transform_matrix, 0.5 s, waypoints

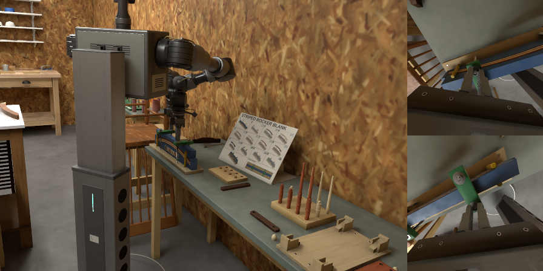R 353 -120 154, 0 0 -100, -78 -63 0, 12. L 547 20 153, 0 1 -100, -94 -33 0, 12. Base. Camera -1223 -903 667, 89 36 -27, 39 -92 5
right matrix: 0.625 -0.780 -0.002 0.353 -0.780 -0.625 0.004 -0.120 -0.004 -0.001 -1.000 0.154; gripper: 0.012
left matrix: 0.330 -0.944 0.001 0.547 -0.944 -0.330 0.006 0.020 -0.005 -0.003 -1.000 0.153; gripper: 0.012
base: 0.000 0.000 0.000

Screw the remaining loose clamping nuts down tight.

right matrix: -0.480 -0.877 0.000 0.353 -0.877 0.480 0.001 -0.120 -0.001 0.000 -1.000 0.153; gripper: 0.000
left matrix: -0.676 -0.737 -0.005 0.547 -0.737 0.676 0.006 0.020 -0.001 0.008 -1.000 0.153; gripper: 0.000
